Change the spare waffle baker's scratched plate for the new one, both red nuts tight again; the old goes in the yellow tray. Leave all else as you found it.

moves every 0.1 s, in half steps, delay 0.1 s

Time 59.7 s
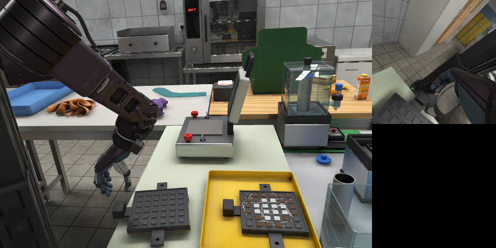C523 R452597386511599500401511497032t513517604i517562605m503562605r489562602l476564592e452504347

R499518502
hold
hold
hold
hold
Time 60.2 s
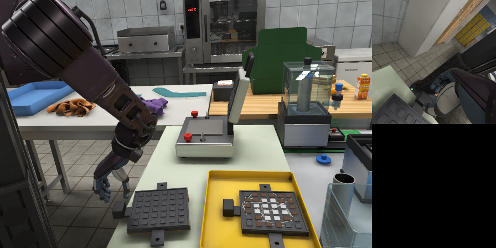C523 R452599386510599500401510497032t513517604i517562605m503562605r489562602l476564592e454505348

R500500503
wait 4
R500500503
hold
hold
R500514503
R500528503500502500500
R502542501
R502544501
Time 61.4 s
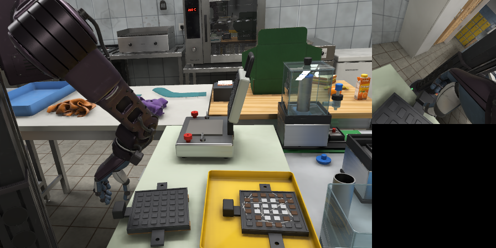C523 R452602386510599500401510498032t513517604i517562605m503562605r489562602l476564592e457506350

R499538502
R497528503e516516512
R497516503e503510505
hold
hold
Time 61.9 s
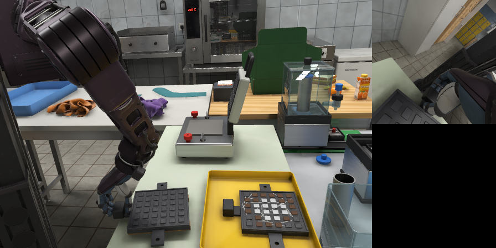C523 R452609386510599500401510498031t513518604i517562605m503562605r489562602l476564592e461510353

hold
hold
Rt500504500i500495500m500495500r500495500l501495500
hold
Ri500495500m500495500r500495500l500495500
R499500502500500497500t500504500i500499500m500499500r500495500l500495500
